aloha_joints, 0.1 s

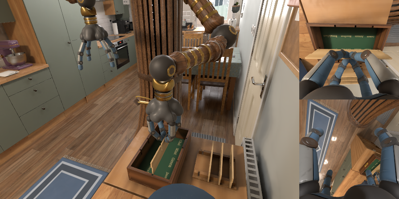R joints 17 92 -112 129 78 -72 24, 406 44 349, 0 0 -100, 0 100 0, 195, tips 0 -110 179, 109 0 179, 0 109 179, -109 0 179. L joints -78 -43 77 104 42 -92 70, 469 519 128, -2 -1 -100, -44 -90 2, 3, tips 0 11 177, 11 1 176, -1 -12 177, -12 -2 177. Torso joints 701. Base. Camera 865 843 580, -62 -62 -48, -67 74 -8
[-1.354, -0.745, 1.342, 1.810, 0.731, -1.608, 1.225, 0.02, 0.000, 0.011, 0.177, 0.011, 0.001, 0.176, -0.001, -0.012, 0.177, -0.012, -0.002, 0.177, 0.289, 1.606, -1.947, 2.244, 1.355, -1.257, 0.414, 1.00, 0.000, -0.110, 0.179, 0.109, 0.000, 0.179, 0.000, 0.109, 0.179, -0.109, 0.000, 0.179, 0.701, 0.000, 0.000, 0.000]

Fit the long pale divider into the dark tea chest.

[-1.354, -0.733, 1.330, 1.780, 0.717, -1.581, 1.214, 0.00, -0.001, -0.015, 0.158, -0.022, -0.005, 0.150, 0.004, 0.024, 0.147, 0.024, 0.008, 0.147, 0.289, 1.606, -1.947, 2.244, 1.355, -1.257, 0.414, 1.00, 0.000, -0.110, 0.179, 0.109, 0.000, 0.179, 0.000, 0.109, 0.179, -0.109, 0.000, 0.179, 0.701, 0.000, 0.000, 0.000]
